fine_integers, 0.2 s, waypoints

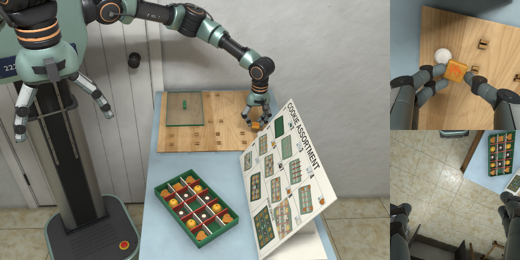R 622 -10 1379, 0 0 -100, 0 100 0, 126, tips 0 -75 146, 12 74 147, -12 74 147. L 340 682 921, 0 1 -100, -34 -94 -1, 23, tips 0 21 145, 12 -21 147, -12 -17 146. Base. Camera 1149 -49 1741, -68 38 -63, 50 87 0
62189,-1003,137922,3,-31394,34,12610,0,-7491,14558,1151,7366,14673,-1152,7366,14673,33960,68192,92113,-30844,5378,69,2308,0,2132,14528,1152,-2082,14700,-1152,-1690,14561,0,0,0

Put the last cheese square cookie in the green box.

62292,-1044,137867,1,-31395,24,12610,0,-7487,14560,1152,7360,14675,-1151,7360,14675,35127,62341,92231,-30679,6881,45,853,0,1871,14453,1152,-1595,14584,-1151,-1627,14540,0,-15,-4
